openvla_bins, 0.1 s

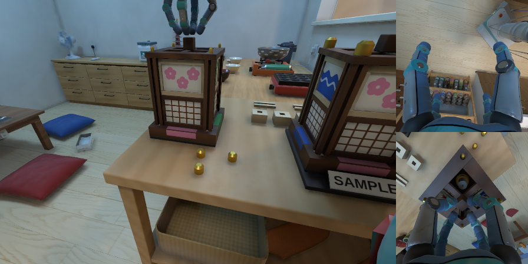R -17 -214 366, 0 86 51, -97 -12 20, 29, tips 0 -20 123, 21 0 123, 0 22 123, -21 0 123. L -479 -11 -189, 0 87 50, 76 -33 57, 126, tips 0 73 123, 73 0 123, 0 -73 123, -73 0 123. Base. Head -41 30. Camera 229, 0 -87 -50

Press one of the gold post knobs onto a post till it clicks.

141 123 128 126 121 126 63 128 128 128 128 128 128 128 128 128 128 128 128 128 128 128 128 128 128 255 128 128 128 128 128 128 128 128 128 128 128 128 128 128 128 128 128
